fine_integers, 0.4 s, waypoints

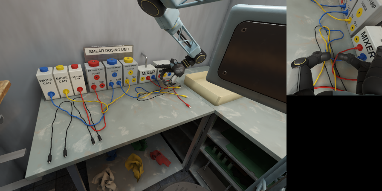R 630 -289 898, 48 53 -70, 85 -49 21, 18, tips 0 -22 158, 30 125 157, 0 20 160, -30 124 157. Camera 119 391 1332, 59 -58 -56, -67 -74 7
62997,-28873,89783,-22978,-14598,-11010,1808,0,-2163,15782,3034,12493,15672,0,1975,15999,-3034,12433,15682

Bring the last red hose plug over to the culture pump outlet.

57976,-29525,89885,-17296,-19713,-8390,1840,0,-2152,15786,3034,12528,15698,0,2038,15986,-3034,12438,15677
